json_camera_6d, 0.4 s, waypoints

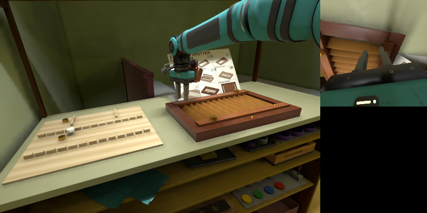R 102 -43 777, 7 93 37, -64 -24 73, 34. Base. Camera 346, -7 -93 -37
{"arm": {"position": [0.102, -0.043, 0.777], "rotation": [-0.768, 0.287, -0.572, -0.636, -0.243, 0.732], "gripper": 0.034}, "base": [0.000, 0.000, 0.000]}

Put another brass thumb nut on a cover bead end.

{"arm": {"position": [-0.053, -0.009, 0.725], "rotation": [-0.547, 0.346, -0.763, -0.834, -0.150, 0.530], "gripper": 0.034}, "base": [0.000, 0.000, 0.000]}
